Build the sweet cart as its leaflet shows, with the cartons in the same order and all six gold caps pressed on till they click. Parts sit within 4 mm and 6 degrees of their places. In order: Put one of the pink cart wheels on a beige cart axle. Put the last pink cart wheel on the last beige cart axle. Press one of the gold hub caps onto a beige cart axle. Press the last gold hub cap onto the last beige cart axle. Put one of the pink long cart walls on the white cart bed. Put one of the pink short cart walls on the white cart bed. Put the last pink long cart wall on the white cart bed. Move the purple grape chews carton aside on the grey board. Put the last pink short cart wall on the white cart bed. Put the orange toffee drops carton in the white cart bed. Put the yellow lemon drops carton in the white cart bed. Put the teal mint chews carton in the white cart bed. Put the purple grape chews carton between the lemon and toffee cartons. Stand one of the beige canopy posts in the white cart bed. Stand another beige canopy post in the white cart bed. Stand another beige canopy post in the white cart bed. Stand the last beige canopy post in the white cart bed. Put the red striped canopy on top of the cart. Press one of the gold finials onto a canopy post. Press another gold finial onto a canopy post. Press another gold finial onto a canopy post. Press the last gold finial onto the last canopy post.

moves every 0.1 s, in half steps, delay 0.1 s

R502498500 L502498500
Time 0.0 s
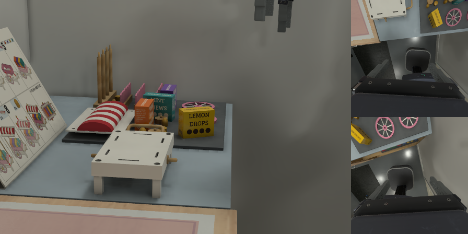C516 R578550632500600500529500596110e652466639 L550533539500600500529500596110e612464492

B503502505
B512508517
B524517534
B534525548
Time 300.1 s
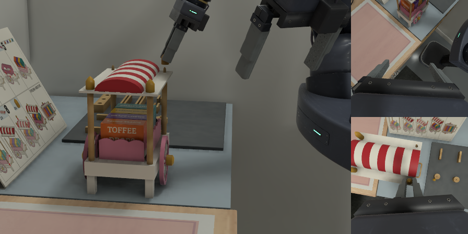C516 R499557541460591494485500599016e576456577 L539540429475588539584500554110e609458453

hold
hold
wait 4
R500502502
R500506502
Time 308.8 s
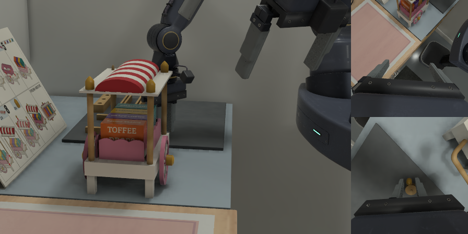C516 R498609578501600499429500430030e535486598 L539539429475589539584500554110e609458453

hold
hold
R502498500500498500470
hold
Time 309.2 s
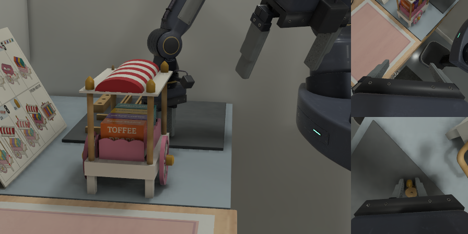C516 R498612578501600499429500429030e534487598 L539539429475589539584500554110e609458453

hold
R502500502
hold
hold
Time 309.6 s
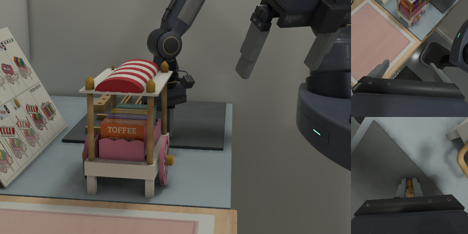C516 R498612578501600499430500429016e534487598 L539539429475589539584500554110e609458453

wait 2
R500470500
R500442500500502500500
R502438500500514500500
R502448500500526500500
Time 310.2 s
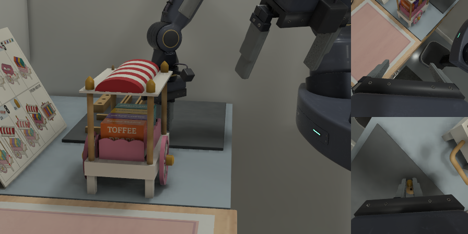C516 R498606578501600499429500429016e537483599 L539539429475589539584500554110e609458453

R500450500500534500500
R500446500500536500500
R500446500500538500500
R498448498500538500500
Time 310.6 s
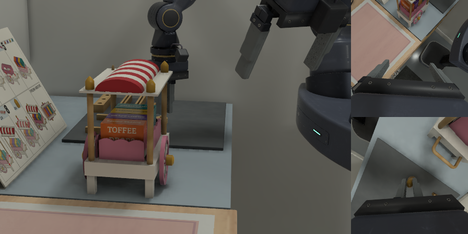C516 R498595577501600499415500448016e544476598 L539540429475589539584500554110e609458453

R495446497500538500500
R497446494500536500500
R497446494500536500500
R495446493500538500500
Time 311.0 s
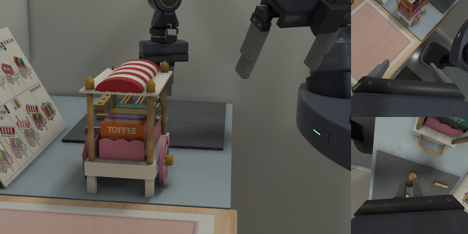C516 R497583576500600498404500473016e550470597 L539539429475589539584500554110e609458453

R493448493500538500500
R490448489500536500500
R490450489500536500500
R490450487500536500500
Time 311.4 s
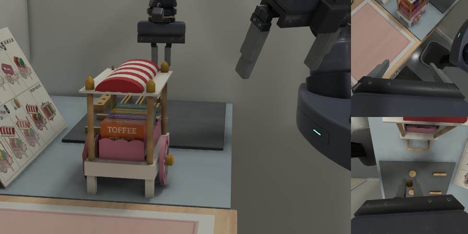C516 R495572574500600498400500502016e555466595 L539539429475589539584500554110e609458453

R487450484500536500500
R485452482500538500500
R481454479500538500500e502496473
R480460477500536500500
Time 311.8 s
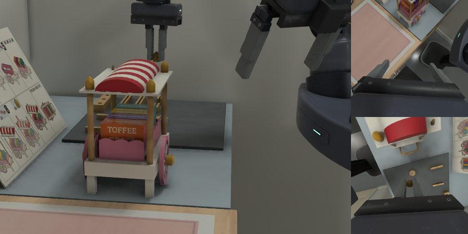C516 R492561571499600499405500530016e558464592 L539539429475589539584500554110e609458453

R477462471500536500500
R475466469500538500500
R471470468500538500500
R471474466500538500500
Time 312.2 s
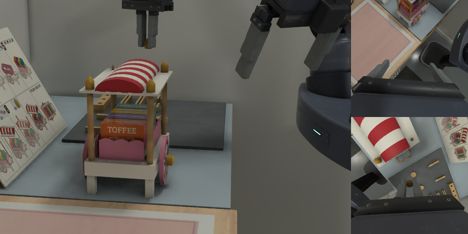C516 R487554566499600499415500552016e557465586 L539540429475589539584500554110e609458453

R470478464498538502500
R468484462500536502500
R468488462500536500500
R468492462500536500500
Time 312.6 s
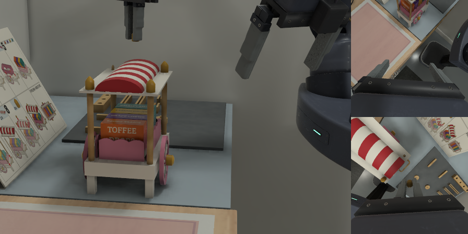C516 R480549558498600499433500574016e553468579 L539540429475589539584500554110e609458453

R468498462498538500500
R468506462498538500500
R473522470500536502500
R478534475500536502500
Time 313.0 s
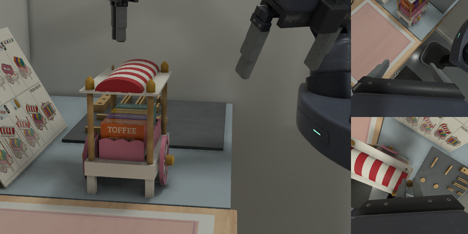C516 R473548549499600499456500590016e547474571 L539540429475589539584500554110e609458453

R488538486500534500500
R495536495500528500500
R500526500
R502516502498504502500
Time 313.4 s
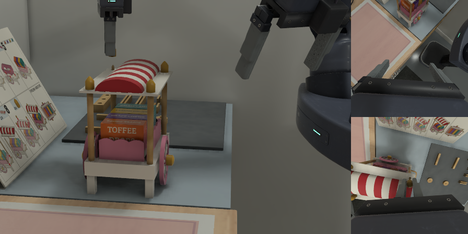C516 R469556544499600500483500599016e543479566 L539540429475588539584500554110e609458453

R503506504
R503500504500500500500
hold
hold
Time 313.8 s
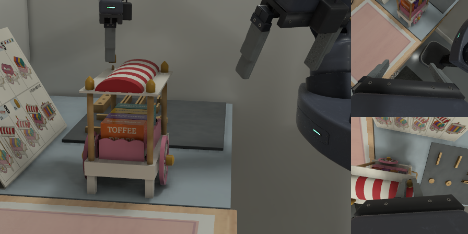C516 R469558544498600500485500599016e543479566 L539540429475588539584500554110e609458453

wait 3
R502502502
R503506504
R505508503
R503508504
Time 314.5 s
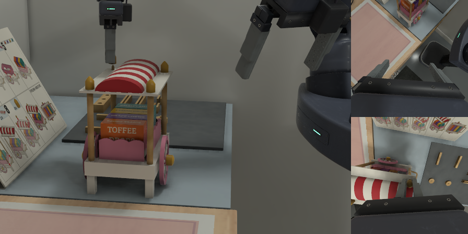C516 R469559544498600500485500599016e542479566 L539540429475588539584500554110e609458453

R502508502
R502510502
R502508502
hold
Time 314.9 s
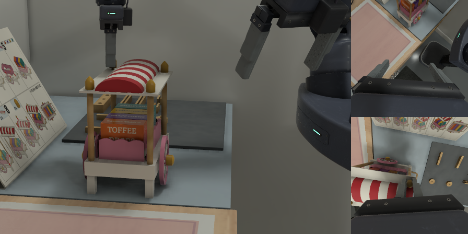C516 R469561544498600500485500599016e542479566 L539540429475588539584500554110e609458453

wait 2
R502500502
R502502502
R502506502
R502508502
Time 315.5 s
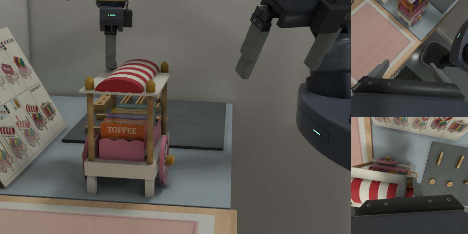C516 R469562544498600500485500599016e542480566 L539540429475588539584500554110e609458453

R503512504
R503518504
R503522504
R500500502500500500500
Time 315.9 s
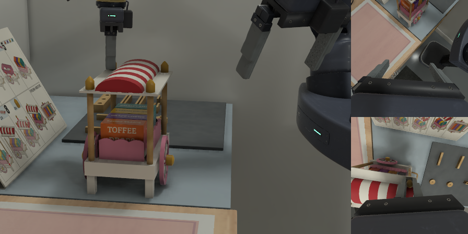C516 R469563544498600500485500599016e542480566 L539539429475588539584500554110e609458453

R501498504
hold
hold
hold
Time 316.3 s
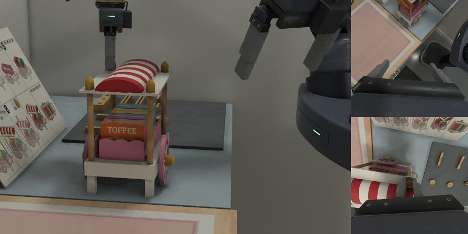C516 R469563544498600500485500599016e542480566 L539540429475589539584500554110e609458453

hold
R502498502500500500510
hold
hold
hold
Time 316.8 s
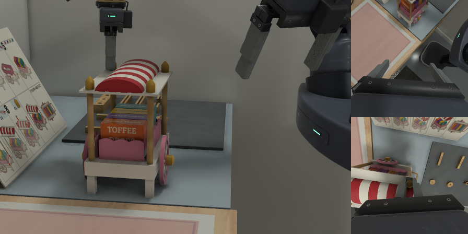C516 R469563544498600500485500599017e542480566 L539540429475588539584500554110e609458453

hold
hold
R502474502
R503450506500500500540
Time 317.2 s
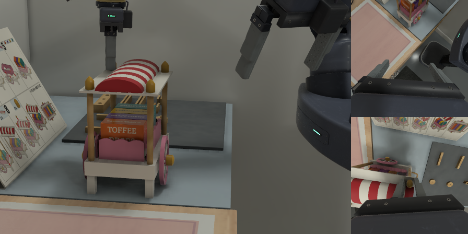C516 R469562544498600500485500599026e542480566 L539540429475588539584500554110e609458453

R509440523500500500540
R515442546500500500540
R523456571500500500540
R528466593500500500540
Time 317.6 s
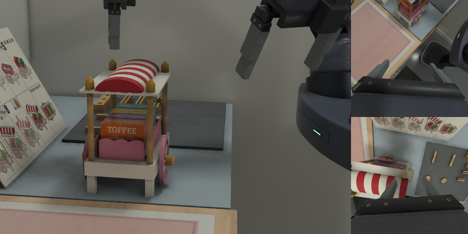C516 R471550551498600500485500599076e545475569 L539540429475588539584500554110e609458453

R531476600500500498527
R534482604
R534488604
R532494604
